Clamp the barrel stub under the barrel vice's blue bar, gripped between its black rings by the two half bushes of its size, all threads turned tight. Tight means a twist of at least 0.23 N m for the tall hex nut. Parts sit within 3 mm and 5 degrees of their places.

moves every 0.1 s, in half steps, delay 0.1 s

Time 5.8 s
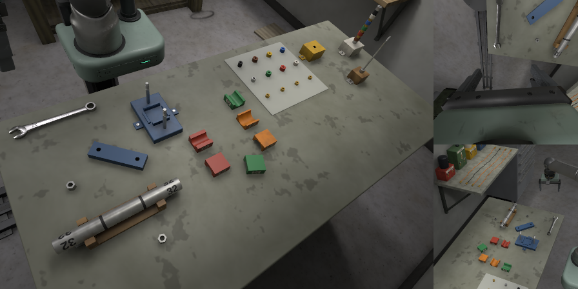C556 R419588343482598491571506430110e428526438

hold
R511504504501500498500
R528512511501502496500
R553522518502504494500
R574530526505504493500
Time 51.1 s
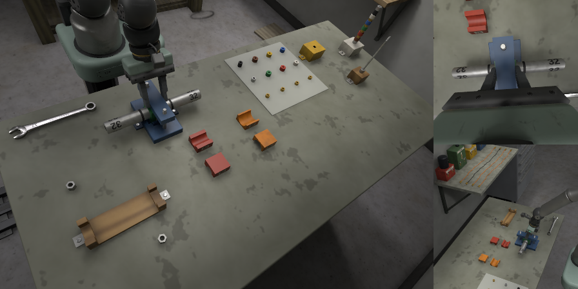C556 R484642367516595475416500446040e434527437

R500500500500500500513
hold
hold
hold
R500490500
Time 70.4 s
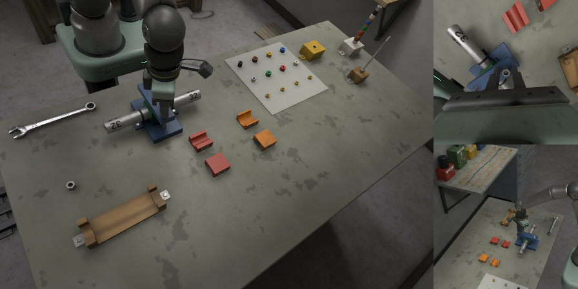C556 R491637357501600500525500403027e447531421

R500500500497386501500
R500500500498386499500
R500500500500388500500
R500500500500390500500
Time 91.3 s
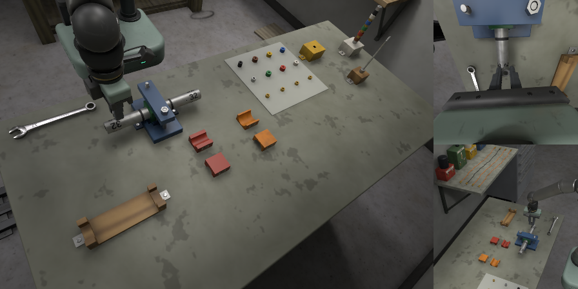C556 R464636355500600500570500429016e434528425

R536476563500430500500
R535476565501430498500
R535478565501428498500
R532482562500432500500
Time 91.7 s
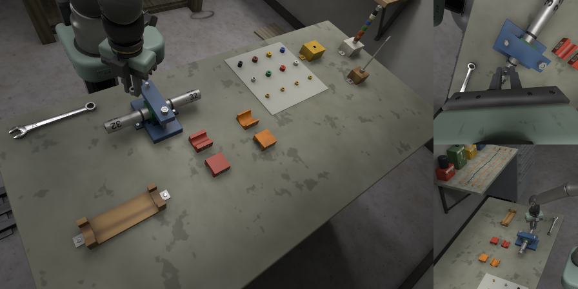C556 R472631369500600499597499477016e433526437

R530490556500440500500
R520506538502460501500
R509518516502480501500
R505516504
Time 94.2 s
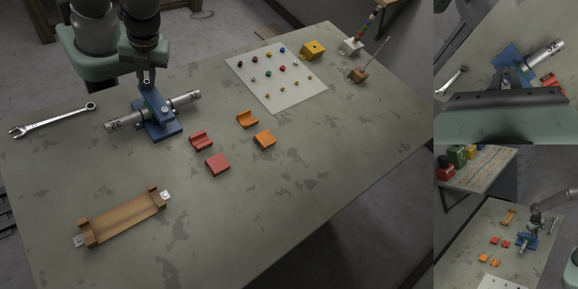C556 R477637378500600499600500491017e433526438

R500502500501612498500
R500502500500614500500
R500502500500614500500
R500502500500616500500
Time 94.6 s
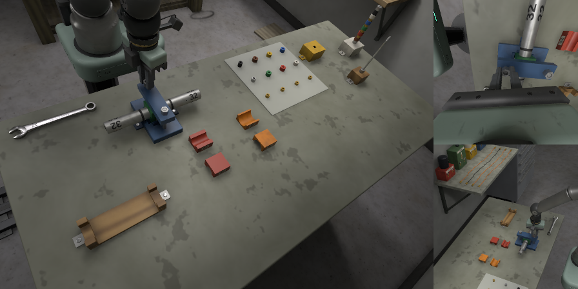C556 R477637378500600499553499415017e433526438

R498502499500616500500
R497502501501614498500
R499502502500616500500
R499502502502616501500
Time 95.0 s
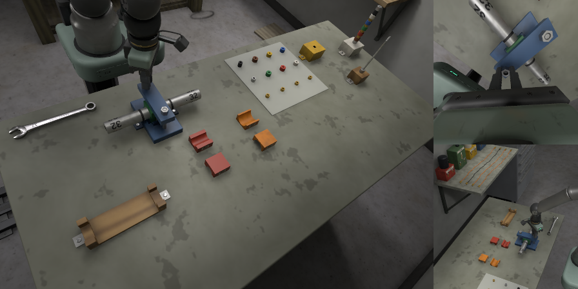C556 R477637378500600499468499405017e433526438

R499502502502614501500
R499502502500614500500
R499502502500616500500
R499502502501616498500
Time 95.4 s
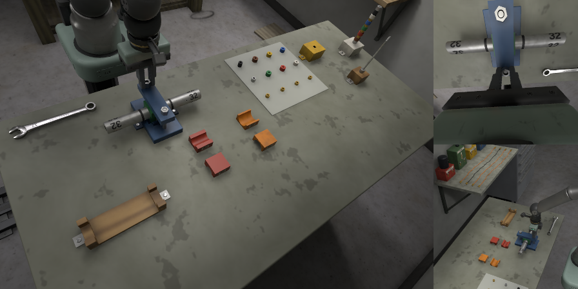C556 R477637378500600500407499464017e433526438

R499502502501614498500
R499502502502616501500
R499502502502616501500
R499502502501616498500
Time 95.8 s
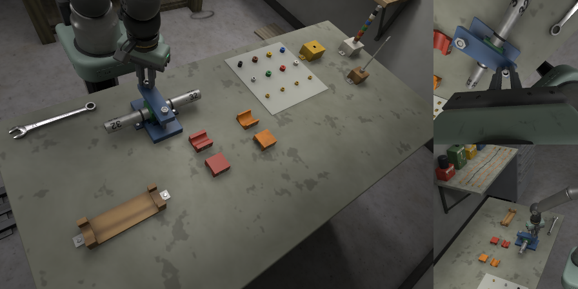C556 R477637378500600500413500549017e433526438

R499502502501616498500
R499502502500614500500
R499502502502614501500
R500502500502612501500
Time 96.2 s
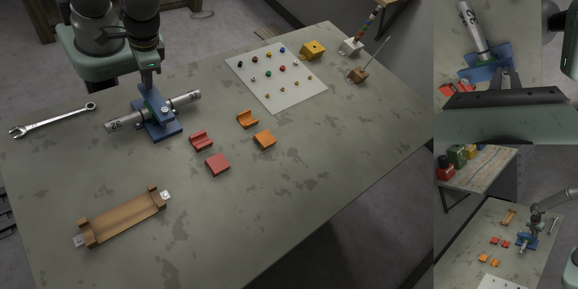C556 R477637378500600500481500598017e433526438

R500502500500590500500
R500502500500562500500
R500502500500534500500
hold
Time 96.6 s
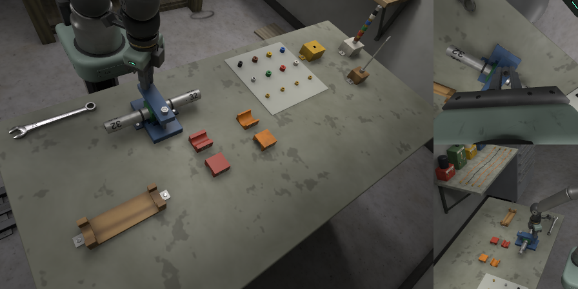C556 R477637378500600500539500592017e433526438

hold
R500502500500478500511
R500502500500450500500
R500502500500420500500
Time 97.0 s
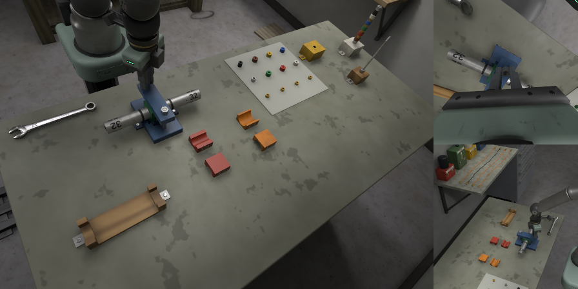C556 R477637378500600500530500595028e433526438

R500500500500398500500
R500498500500388500500
R500498500500386500500
R500500500500388500500
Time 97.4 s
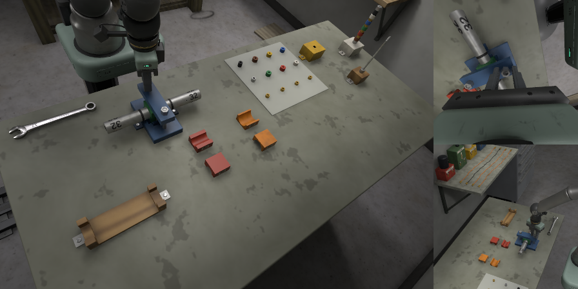C556 R477637378500600500454500589028e433526438

R500500500500388500500
R500500500500386500500
R500500500500386500500
R500500500500386500500
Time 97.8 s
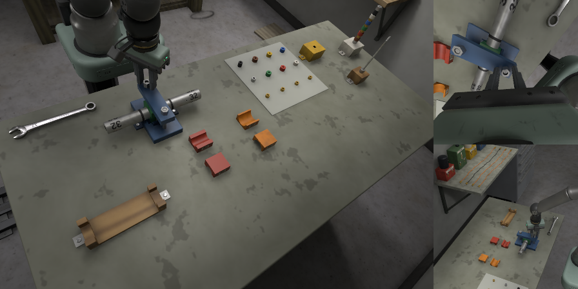C556 R477637378500600500402500522028e433526438

R500500500500386500500
R500500500500386500500
R500500500500386500500
R500500500500386500500
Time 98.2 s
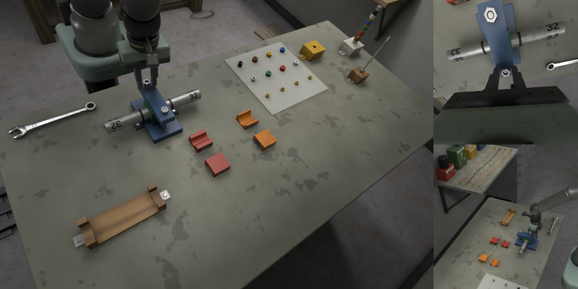C556 R477637378500600500421500439028e433526438

R500500500500386500500
R500500500500386500500
R500500500500388500500
R500500500498386499500
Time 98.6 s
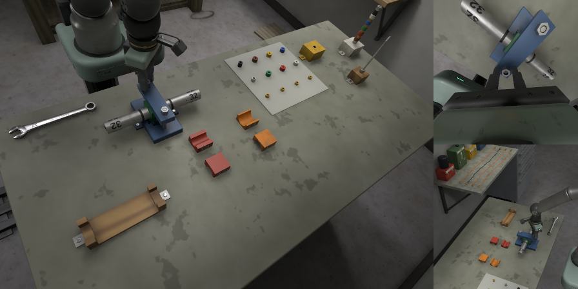C556 R477637378500600500496500400028e433526438

R500500500498386499500
R500498500500386500500
R500500500499386502500
R500500500500388500500
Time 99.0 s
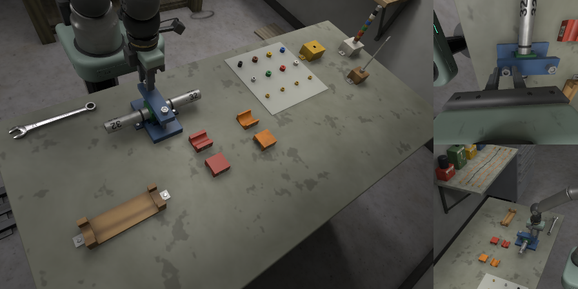C556 R477637378500600500575500433028e433526438

R500500500500392500500
R500500500500412500500
R500500500500438500500
R500500500500468500500
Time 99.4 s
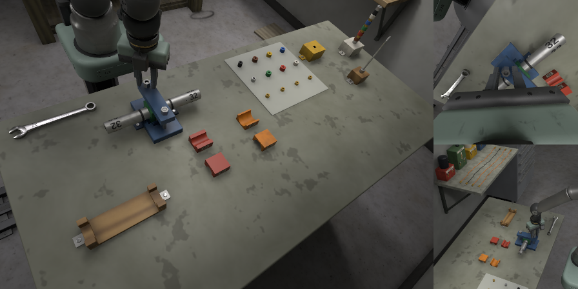C556 R477637378500600500600500501028e433526438

hold
hold
R500500500500522500487
R500500500500550500500
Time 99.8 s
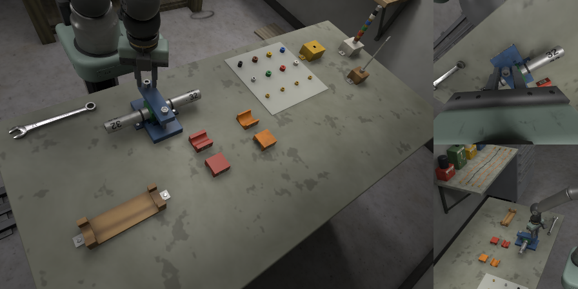C556 R477637378500600500600500507028e433526438

R500500500500580500500
R500500500500602500500
R498500499500612500500
R498500499500614500500
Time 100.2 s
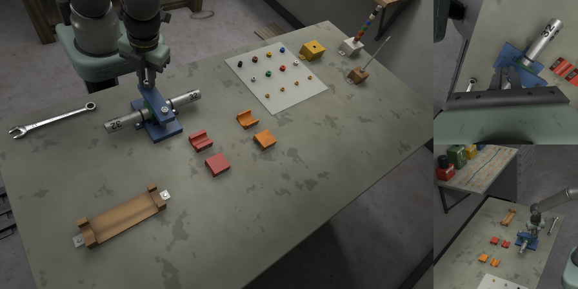C556 R477637378500600500583500444017e433526438

R498500499500614500500
R498500499500616500500
R498500499500616500500
R497500501500614500500
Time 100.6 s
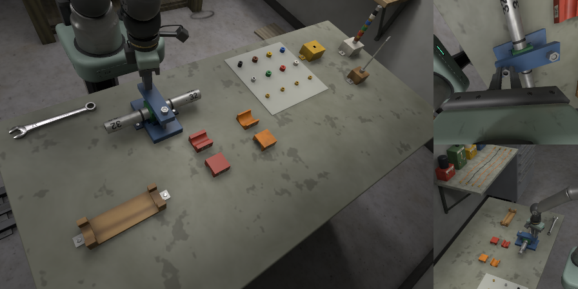C556 R477637378500600500510500400017e433526438

R497500501500614500500
R497500501500614500500
R497500501502614501500
R497500501502614501500
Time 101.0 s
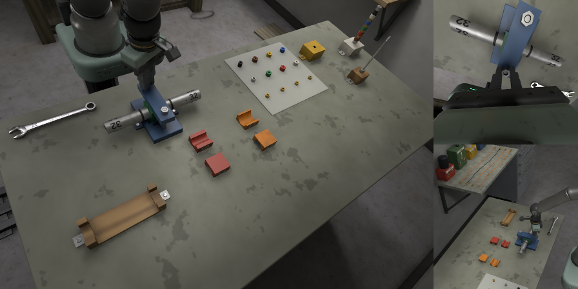C556 R477637378500600500430500429017e433526438

R499500502500616500500
R499500502500614500500
R499500502502614501500
R499500502502614501500
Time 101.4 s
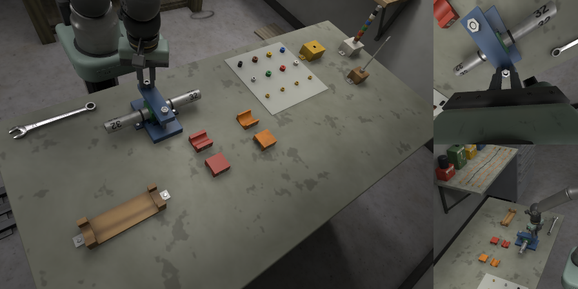C556 R477637378500600500400500509017e433526438

R499500502500614500500
R499500502500614500500
R499500502500616500500
R501500503500614500500
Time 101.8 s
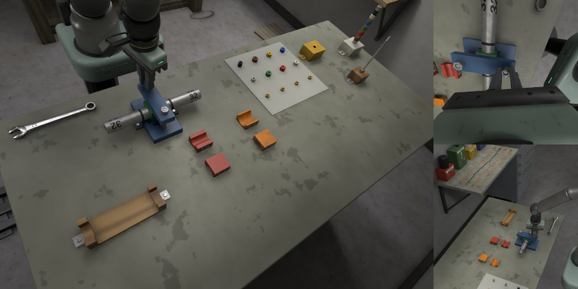C556 R477637378500600500444500583017e433526438

R501500503500614500500
R502500501501610498500
R502500501501588498500
R500500500500562500500
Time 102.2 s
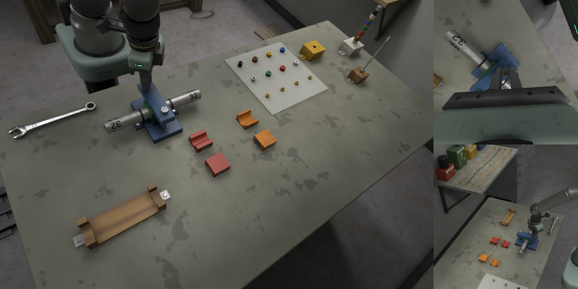C556 R477637378501600500525500597017e433526438

R500500500500532500500
R500500500500510500500
hold
hold
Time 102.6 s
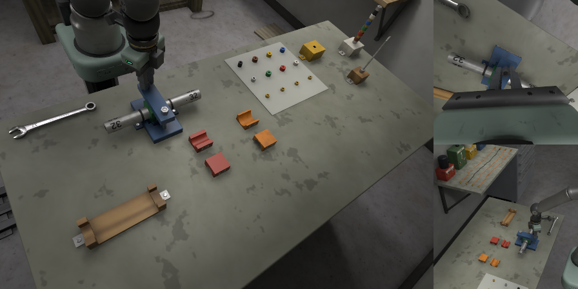C556 R477637378500600500545500589017e433526438

R500500500500476500510
R500500500500450500500
R500500500500422500500
R500500500500398500500
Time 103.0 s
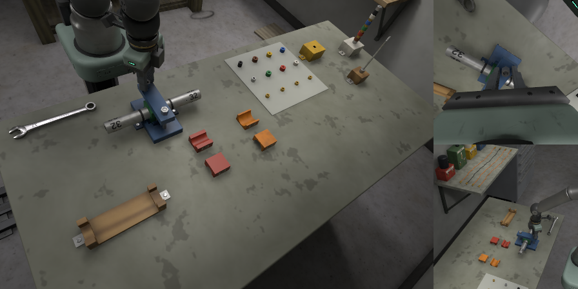C556 R477637378501600500519500598027e433526438

R500500500500388500500
R500500500500386500500
R500500500500386500500
R500500500500386500500
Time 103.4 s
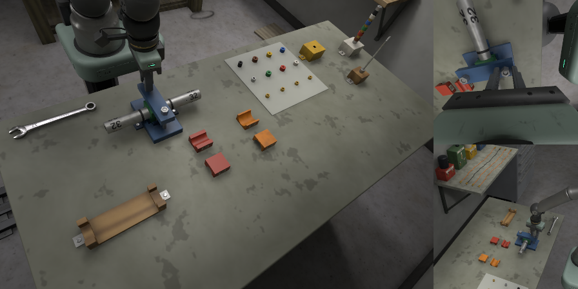C556 R477637378500600500448500585027e433526438

R500500500500386500500
R500500500500386500500
R500500500500386500500
R500500500500388500500
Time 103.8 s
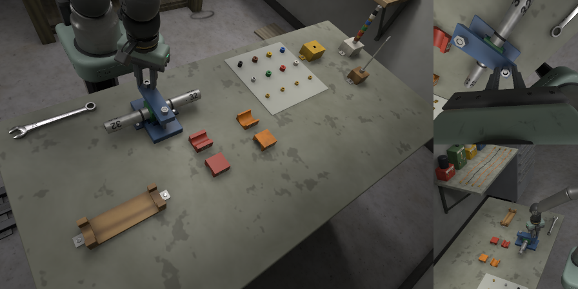C556 R477637378500600500400500503027e433526438

R500500500500386500500
R500500500500386500500
R500500500500386500500
R500500500500386500500
